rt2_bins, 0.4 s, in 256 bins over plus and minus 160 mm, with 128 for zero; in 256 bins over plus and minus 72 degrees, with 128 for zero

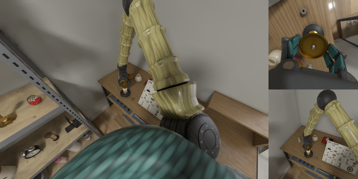R 713 -390 165, 0 0 -100, 49 87 0, 83. Base. Head -39 50. Camera 111 -49 877, 50 -40 -76, -62 -78 0

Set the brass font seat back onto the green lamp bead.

0 127 128 127 128 128 128 19 128 128 128 128 128
